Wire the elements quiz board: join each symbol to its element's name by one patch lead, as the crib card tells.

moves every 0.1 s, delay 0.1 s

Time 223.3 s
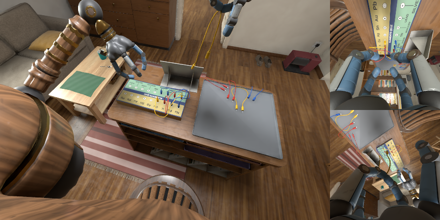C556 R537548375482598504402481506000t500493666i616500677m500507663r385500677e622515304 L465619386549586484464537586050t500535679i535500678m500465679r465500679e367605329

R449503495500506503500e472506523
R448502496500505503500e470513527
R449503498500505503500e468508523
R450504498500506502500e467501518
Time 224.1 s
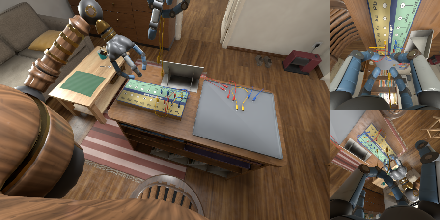C556 R493551374477597506406476523000t500493666i616500677m500507663r385500677e594520322 L465619386549586484464537586050t500535679i535500678m500465679r465500679e368605329

R466503502501504502500
R472502502500503502500e475500506
R478501502500503501500
R484500502501502501500
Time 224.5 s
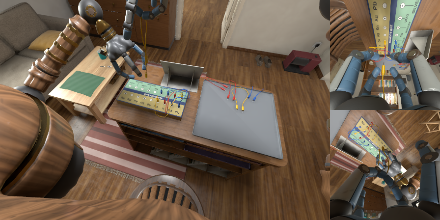C556 R479552376476597507407475528000t500493666i616500677m500507663r385500677e583519324 L465618386549586484464537586050t500535679i535500678m500465679r465500679e368605329

R490500501501501501500m500492494
R496499500t500506495i501500500m500495496r498500499
Ri506500497m500495497r494500497
R501499498i508500496r491500496
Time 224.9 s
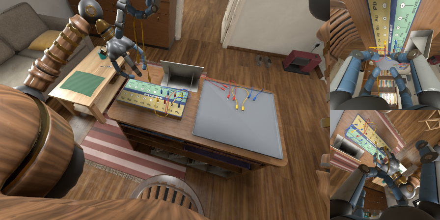C556 R476552377475597508408474529000t500493666i617500676m500508663r383500676e580519325 L465618386549586484464537586050t500535679i535500678m500465679r465500679e368605329

Ri509500496r491500496
Ri507500497r494500497
Ri504500498r496500498
hold
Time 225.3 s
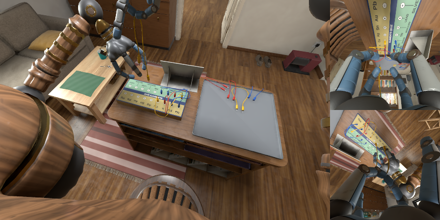C556 R476553377475597508408474529000t500493666i627500672m500508664r374500672e580519325 L465618386549586484464537586050t500535679i535500678m500465679r465500679e368605329

Ri501500499r498500499
R502499497r499500499
Ri501500499
R501499498
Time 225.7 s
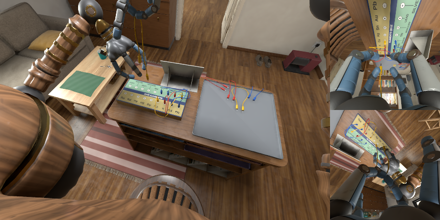C556 R476553376475597508408474529000t500493666i627500671m500508664r372500671e581519325 L465618386549586484464537586050t500535679i535500678m500465679r465500679e368605329

hold
hold
hold
hold
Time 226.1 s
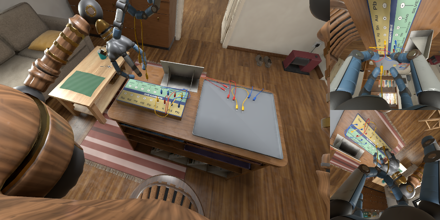C556 R476553376475597508408474529000t500493666i628500671m500508664r372500671e581519325 L465618386549586484464537586050t500535679i535500678m500465679r465500679e368605329

hold
hold
hold
hold
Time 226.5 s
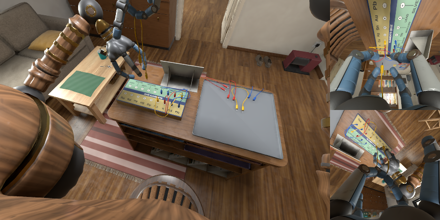C556 R476553376475597508408474529000t500493666i628500671m500508664r372500671e581519325 L465618386549586484464537586050t500535679i535500678m500465679r465500679e368605329

hold
hold
hold
hold
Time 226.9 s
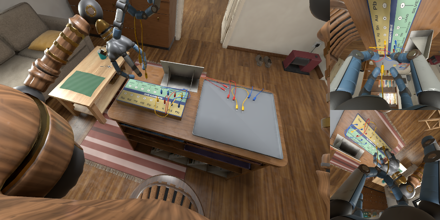C556 R476553376475597508408474529000t500493666i628500671m500508664r372500671e581519325 L465618386549586484464537586050t500535679i535500678m500465679r465500679e368605329

hold
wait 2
L507498493t500498500i498500500m500502500r502500500
L515497488501500499500t500496500i496500500m500504500r505500500
L520497487502500499500t500496500m500504500
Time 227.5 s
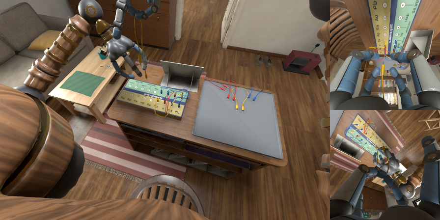C556 R476553376475597508408474529000t500493666i628500671m500508664r372500671e581519325 L467618384549586484464537586048t500534679i535500678m500466679r466500679e369606329

L520498487t500496500i496500500m500504500r505500500
L517498490501500500500t500496500i496500500m500504500r505500500e504500504
L512499494t500496500i496500500m500504500r505500500e503498504
L506499497t500496500i496500500m500505500r505500500
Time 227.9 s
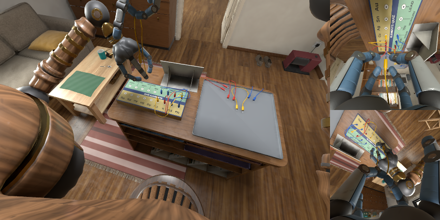C556 R476553377475597508408474529000t500493666i628500671m500508664r372500671e581520325 L475618380550586486464535587038t500528679i530500678m500471679r472500679e370607331

Lt500496500i496500500m500505500r505500500
Lt500496500i496500500m500505500r505500500
Lt500496500i496500500m500505500r505500500
Lt500496500i496500500m500505500r505500500
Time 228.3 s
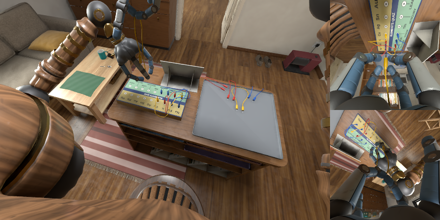C556 R476553376475597508408474529000t500493666i628500671m500508664r372500671e581520325 L476618380550586486464535587027t500523679i525500679m500476679r477500679e370606331

Lt500496500i496500500m500505500r506500500
Lt500496500i496500500m500505500r506500500
Lt500496500i495500500m500505500r506500500
Lt500496500i495500500m500505499r506500499
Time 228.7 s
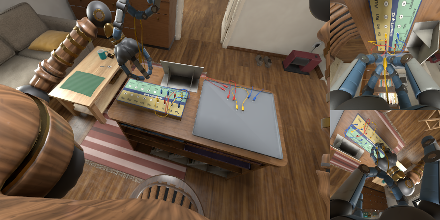C556 R476553376475597508408474529000t500493666i628500671m500508664r372500671e581520325 L476618380550586486464535587017t500518679i521500679m500482679r484500679e370607331

Lt500495500i495500500m500506499r506500499
Lt500495500i495500500m500505500r506500499
Lt500497498i495500497m500504497r505500497
Lt500490493i484500490m500515490r516500490
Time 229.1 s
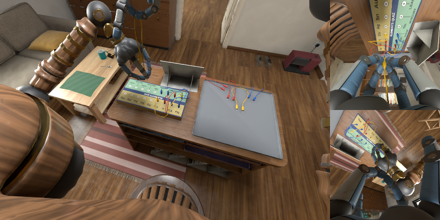C556 R476553376475597508408474529000t500493666i628500671m500508664r372500671e581520325 L476618380550586486464535587010t500515680i517500680m500485680r488500680e370607331

Lt500483488i474501482m500525482r525500482
Lt500481488i472501481m500527482r527500481
Lt500482489m500525483
R501500498 L501500498t500483489
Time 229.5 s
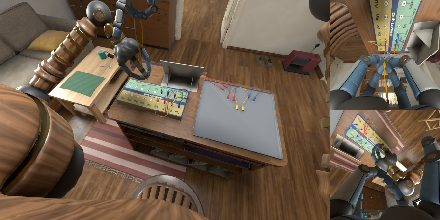C556 R476553377475597508408474529000t500493666i628500671m500508664r372500671e581520325 L476618380550586486464535587005t500513678i516499678m500488677r490501677e370607331

R504507498501500502500 L502505499501500501500m500524484
R508517497501500503500 L504511500501500503500
R514530496501500505500e529522502 L506521501501500505500
R518540496502500507500e539530500 L506530501502499507500
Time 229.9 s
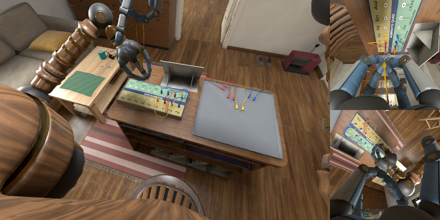C556 R478558376472596509409471529000t500493666i628500671m500508664r372500671e589525325 L477622381547587487463533587005t500513678i516499678m500488677r490501677e372608332

R521547496502500508500e543538499 L505533500503499508500
R520549495502500509500i498500501m500494496r502500501e542542497 L504534500503500508500
R520548495503500509500t500507494i495500503m500493495r505500503e541543494 L503535500502500508500
R520548495503500508500i493500504m500492494r508500504e540546491 L503536499502500508500r525499483
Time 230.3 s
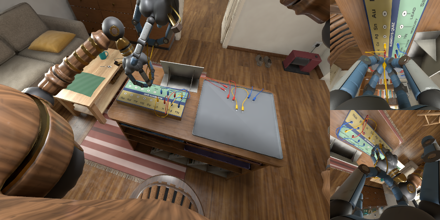C556 R486580375461591513413459527000t500493666i627500671m500508663r373500671e608542323 L478638381537592489459526588005t500513678i516499678m500488677r490501677e374611332

R520548495502500508500t500508493i492500504r508500504e536545489 L503535499503500508500
R519547495502500508500t500507494i493500503r507500503e533547487 L503533499503500508500
R517541495502500508500t500508493i495500502r505500502e528542486 L502529499502499508500m500525483r526500482
R515535496501500506500i497500502m500491493r503500502 L502525499502499507500
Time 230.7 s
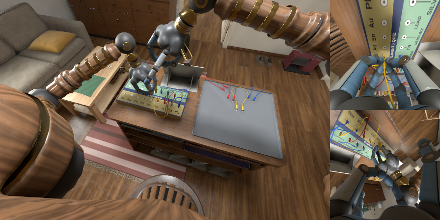C556 R494601374450585516419448526000t500493666i618500675m500508663r382500675e623561317 L479654382526596492457519588005t500513678i516499678m500488677r490500677e376614333

R511525497501500504500r502500501 L501518499502500504500
R506515497501500503500t500507494m500493495 L500510499501500502500
R503507498t500505496i503500499m500495497r497500499 L500504499
Ri507500497r493500497 L500501499501500501500
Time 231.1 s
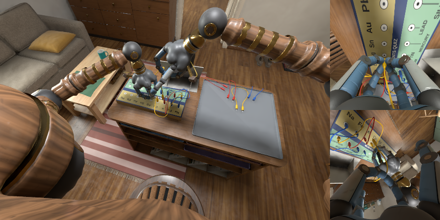C556 R497611373445582518422442525000t500493666i617500677m500508663r384500677e628569314 L479661382520598494455515588005t500513678i516500678m500488677r491501677e377615333

Ri508500496r491500496
R501499498i507500496r493500496
Ri505500497r495500497
Rr497500498
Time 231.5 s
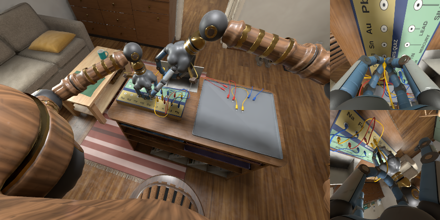C556 R497611373445582518422442525000t500493666i625500673m500508664r375500673e628569314 L479661382520598494455514588005t500513678i516500678m500488677r491501677e377615333

Ri502500498r498500499
Rr498500499
hold
hold
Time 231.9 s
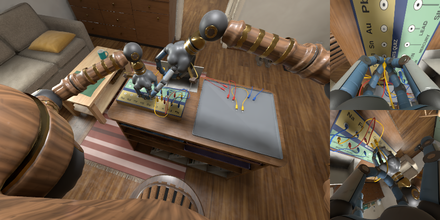C556 R497611373445582518422442525000t500493666i627500671m500508664r372500671e628569314 L479661382520598494455514588005t500513678i516500678m500488677r491501677e377615333

Ri501500500
L501499498500500501500
hold
L501500498
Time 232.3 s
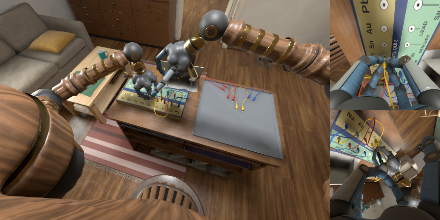C556 R497611373445582518422442525000t500493666i629500670m500508664r372500671e628569314 L479661382519598494455514588005t500513678i516500678m500488677r491501677e378614334

L501501498
L501502499
L501503499
L501503499
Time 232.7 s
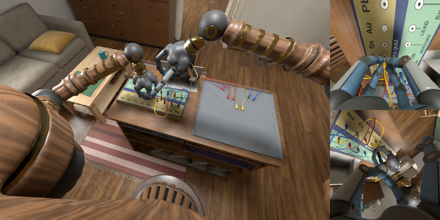C556 R497611373445582518422442525000t500493666i628500671m500508664r372500671e628569314 L479662382519598494455514588005t500513678i516500678m500488677r491501677e378615334

L500502499
hold
hold
L500503499500500499500t500479486i469500478m500529479r530499477
